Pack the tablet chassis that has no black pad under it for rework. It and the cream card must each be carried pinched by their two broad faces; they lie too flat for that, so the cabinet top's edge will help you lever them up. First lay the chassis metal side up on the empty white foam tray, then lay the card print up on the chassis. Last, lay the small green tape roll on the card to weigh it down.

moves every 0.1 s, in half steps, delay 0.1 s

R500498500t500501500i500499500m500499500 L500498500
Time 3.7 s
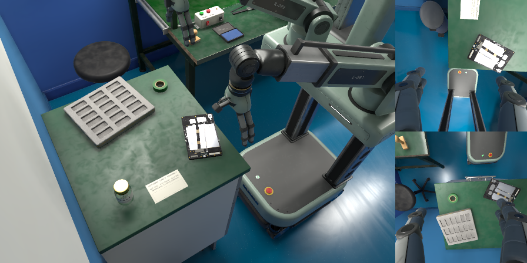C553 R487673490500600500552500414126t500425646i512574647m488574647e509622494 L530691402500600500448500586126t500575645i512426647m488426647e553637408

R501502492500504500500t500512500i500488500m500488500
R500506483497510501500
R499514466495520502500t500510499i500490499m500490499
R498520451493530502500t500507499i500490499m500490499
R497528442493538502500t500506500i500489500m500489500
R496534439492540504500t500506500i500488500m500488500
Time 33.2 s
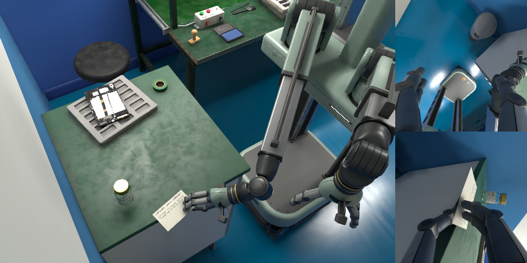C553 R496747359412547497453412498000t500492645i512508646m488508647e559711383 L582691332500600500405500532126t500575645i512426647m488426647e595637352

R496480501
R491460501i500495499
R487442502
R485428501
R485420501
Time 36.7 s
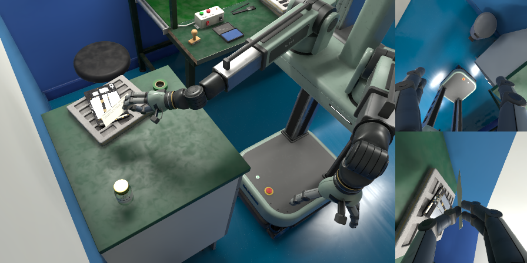C553 R442707437407533516465407491000t500493645i512507647m488507647e518683443 L582691332500600500405500532126t500575645i512426647m488426647e595637352

R434510604506506506500
R436520598506504506500
R443546588506504506500
R452568576504504506500
R462574559503504503500
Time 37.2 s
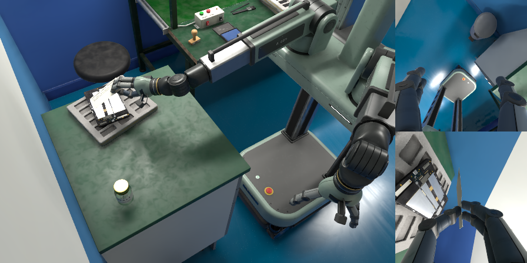C553 R429714457406529520469406488000t500493645i512507646m488507647e508691457 L582691332500600500405500532126t500575645i512426647m488426647e595637352

R472564543503504503500
R485550524
R494540511
R499530504
R499518502499500497500t500503499i500497499m500496499
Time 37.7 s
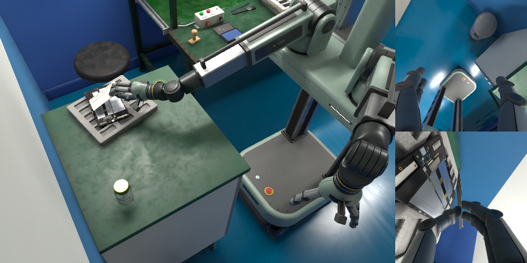C553 R426725463406527522470406487000t500493645i512507646m488507647e504701460 L582691332500600500405500532126t500575645i512426647m488426647e595637352

R495504502493502485500t500501500i500499500m500499500
R490494503487504472500t500499500i500501500m500501500
R490490505481506464500t500497500i500503500m500503500
R491492507480506459500t500500499i500500499m500500499
R490490509479506459500t500498500i500501500m500501500
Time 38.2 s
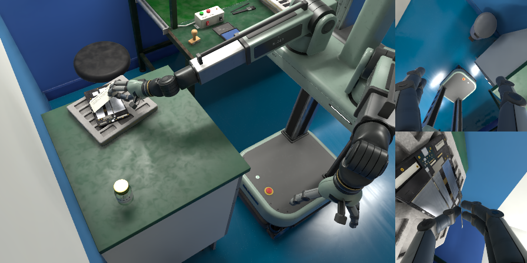C553 R424726464414545522453412497000t500491645i512509646m488509647e499693461 L582691332500600500405500532126t500575645i512426647m488426647e595637352

R487486512479506459500t500494500i500506500m500505500
R484484516479506459500t500482500i500518500m500517500
R483486517479506457500t500492500i500506500m500505499
R482494521479506457500t500488500i500513501m500513500
R484500522480506459500t500495500i500506500m500506500
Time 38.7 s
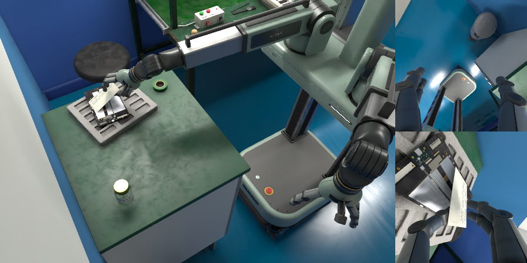C553 R421724467433572517429431512023t500479646i512520646m488519647e486678466 L582691332500600500405500532126t500575645i512426647m488426647e595637352

R493502521485504471500t500484500i500518500m500517500
R507500517t500475500i500526500m500525500
R518498515t500467500i500534500m500534500
R521498512t500472500i500528500m500529500
R518500510t500482499i500517499m500518499
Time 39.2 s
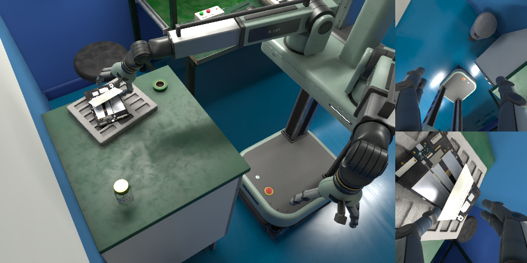C553 R423725471443581512421441517095t500443646i512556648m488555648e481674471 L582691332500600500405500532126t500575645i512426647m488426647e595637352

R513500507m500508499
hold
hold
hold
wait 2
R511490506494502498500t500514500i500488500m500489500
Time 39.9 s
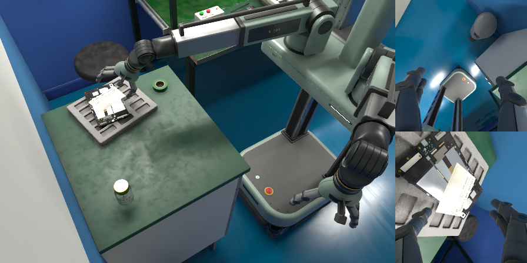C553 R424725471443581512421441517110t500436645i512563647m488563647e483674471 L582691332500600500405500532126t500575645i512426647m488426647e595637352

R524482515485504495500
R546484527473508493500i500488500m500489500
R561494537465510490500t500505500i500495500m500496500
R574508543460510488500t500503500i500495500m500496500
R579516547458510487500t500504500i500496500m500496500
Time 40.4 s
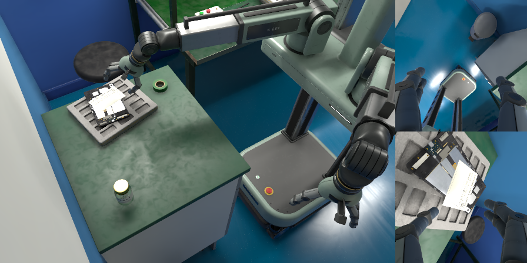C553 R432723476447585502419448529084t500449646i512550647m488551647e490671482 L582691332500600500405500532126t500575645i512426647m488426647e595637352

R581522548458510487500t500499500m500496500
R581524546458512487500t500501500m500497500
R581526546458512487500t500499500i500499500m500499500
R581530546458512487500t500504500i500495500m500496500
R579534547458510487500t500501500i500499500m500499500
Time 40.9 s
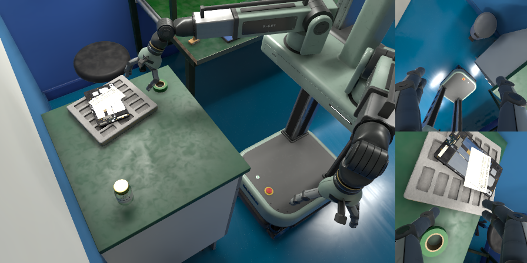C553 R450729485453586479419468549079t500451646i512546647m488547647e504675502 L582691332500600500405500532126t500575645i512426647m488426647e595637352

R576536544460510488500t500505500i500496500m500496500
R561532537468508489500t500501500i500502500m500501500
R546524527475506491500
R526514516485504495500t500499500
R516508508491502497500t500499500
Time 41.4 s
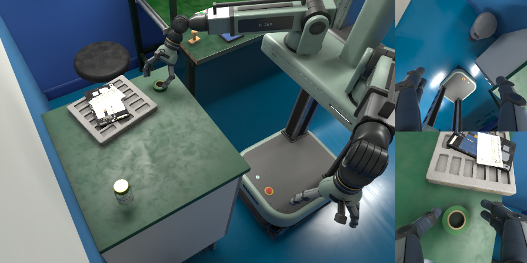C553 R463735492458582461421488560074t500454646i512545647m488545647e514682515 L582691332500600500405500532126t500575645i512426647m488426647e595637352

R507504505
hold
hold
hold
R502504501
R502510501t500504500i500495500m500495500
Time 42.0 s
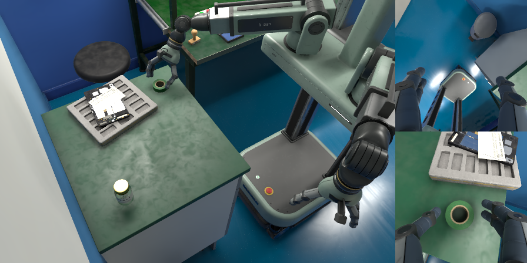C553 R465736493458581459421490561075t500453646i512546647m488546647e515683517 L582691332500600500405500532126t500575645i512426647m488426647e595637352

R504520501
R504526501t500501500i500499500m500499500
R504526501t500507500i500495500m500496500
R502520501t500503500i500497500m500498500
R500512500t500508499i500493499m500493499
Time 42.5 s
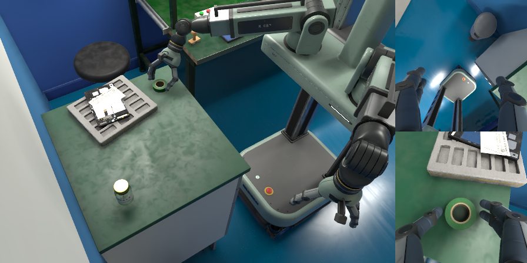C553 R465740493458581459421490561068t500457646i512542647m488542647e515686517 L582691332500600500405500532126t500575645i512426647m488426647e595637352

Rt500498500i500501500m500500499
Rm500501500
Rt500505500i500495500m500495500
Rt500505500i500495500m500495500
Rt500505500i500495500m500495500
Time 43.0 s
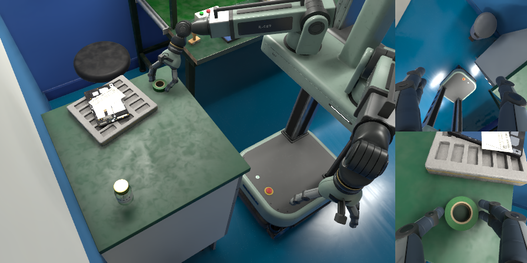C553 R465742493458581459421490561058t500462645i512537647m488537646e515687517 L582691332500600500405500532126t500575645i512426647m488426647e595637352

Rt500499500i500495500m500500501
Rt500506499i500497500m500496500
Rt500512498i500493499m500491499
R500496500t500517497i500491498m500487498
R500486500t500514497m500486497
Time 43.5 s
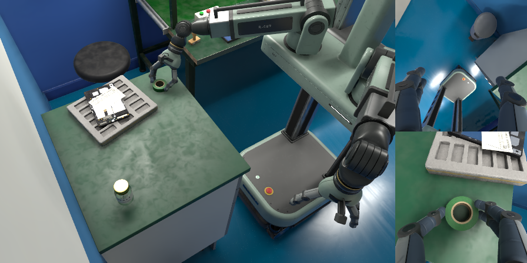C553 R465742493458581459421490561051t500466645i512530646m488537647e515687517 L582691332500600500405500532126t500575645i512426647m488426647e595637352

R500472500t500516497i500491498m500482497
R500452500
R500438500
R500440500
R500454500
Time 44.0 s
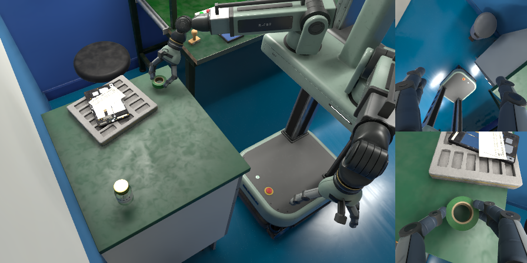C553 R465735493458581459421490561050t500466645i512530646m488537647e515682517 L582691332500600500405500532126t500575645i512426647m488426647e595637352

R500472500
R500482500
hold
hold
hold
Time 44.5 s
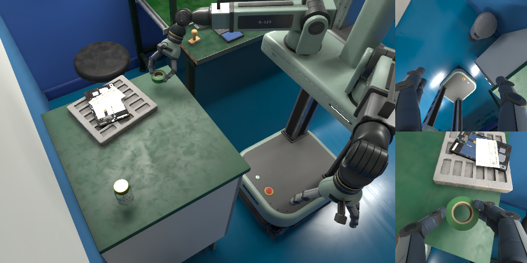C553 R465729493458581459421490561050t500466645i512530646m488537647e516677517 L582691332500600500405500532126t500575645i512426647m488426647e595637352

R481498489
R457498478500498500500
R424500463500496500500
R400500452500494500500
R386502445
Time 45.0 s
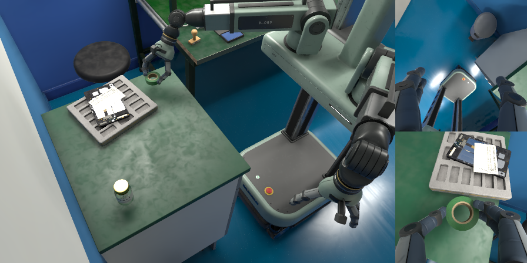C553 R455729488459581458420490559050t500466645i512530646m488537647e505677513 L582691332500600500405500532126t500575645i512426647m488426647e595637352

R383500442500494500500
R383500442499494502500
R383500442499494502500
R381500441499494502500
R385502442500494500500
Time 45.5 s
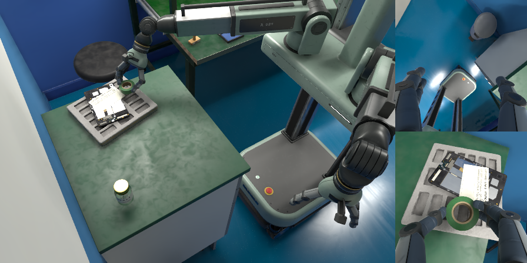C553 R430730476461581457417490556050t500466645i512530646m488537647e478678504 L582691332500600500405500532126t500575645i512426647m488426647e595637352

R401502450
R424502463500496500500
R455510478
R480516491
R497520497
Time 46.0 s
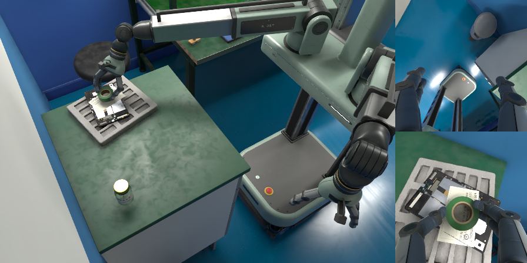C553 R415731469463581456416491553050t500466645i512530646m488537647e463679498 L582691332500600500405500532126t500575645i512426647m488426647e595637352

R500514500
hold
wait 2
Rt500511498i500493499m500487498
R502496501t500504500i500498500m500496500
R502490501t500499500i500501500m500501500
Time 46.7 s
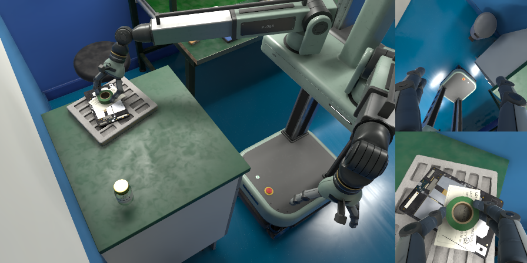C553 R414734468462581456416490553050t500466646i512529646m488537647e462682498 L582691332500600500405500532126t500575645i512426647m488426647e595637352

R502480501t500497500i500504500m500503500
R504466501t500495500i500506500m500505500
R510454501t500498500m500501500
R526442505t500492500i500510500m500507500
R543436509t500482500i500521501m500518500
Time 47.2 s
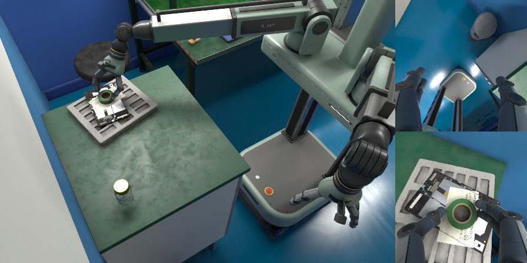C553 R415728469462581456416490553059t500462646i512535646m488541647e464676498 L582691332500600500405500532126t500575645i512426647m488426647e595637352

R562430516t500476500i500526501m500523500
R574430518m500516499
R579430517t500489499i500511499
R575436516
R559448514
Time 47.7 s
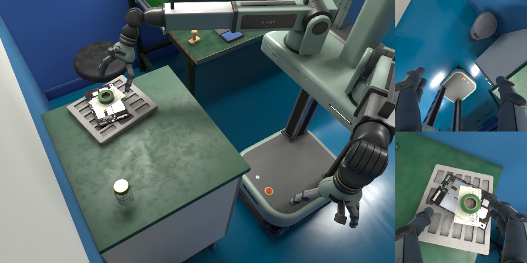C553 R427715471462581456416490553107t500438646i512561647m488563647e476666500 L582691332500600500405500532126t500575645i512426647m488426647e595637352

R539464510
R521478505
R512488502
hold
hold
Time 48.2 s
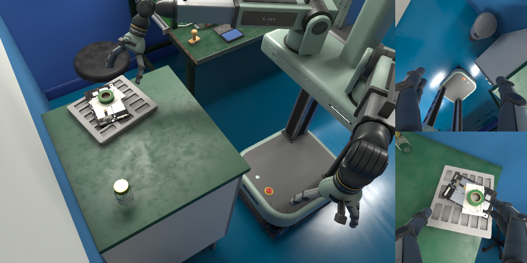C553 R436708473462581456416490553110t500436645i512563647m488563646e484660502 L582691332500600500405500532126t500575645i512426647m488426647e595637352

R502498501
hold
hold
hold
hold
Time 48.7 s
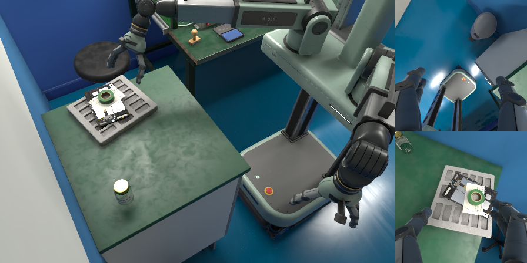C553 R436707473462581456416490553110t500436645i512563647m488563646e484659502 L582691332500600500405500532126t500575645i512426647m488426647e595637352

hold
hold
hold
hold
hold
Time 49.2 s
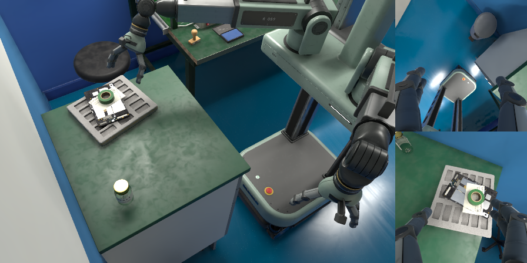C553 R436707473462581456416490553110t500436645i512563647m488563646e484659502 L582691332500600500405500532126t500575645i512426647m488426647e595637352

done
